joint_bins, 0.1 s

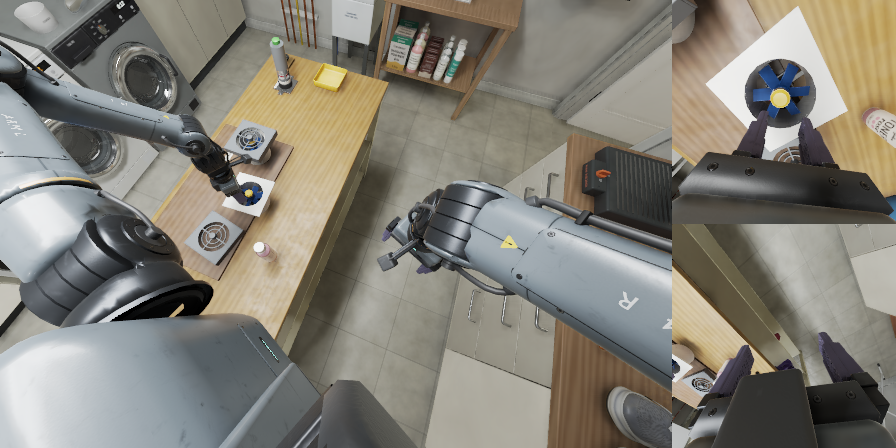R joints 136 -3 -132 112 -34 28 -158, 392 11 350, 0 0 -100, 0 -100 0, 94. L joints 10 104 -63 113 -36 -5 -95, 211 551 132, 0 0 -100, -28 -96 0, 44. Torso joints 708. Base. Camera 198 39 855, 24 24 -94, 72 -70 0

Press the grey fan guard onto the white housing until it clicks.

128 128 128 128 128 128 128 255 126 135 117 134 141 126 137 119 128 128 128 128
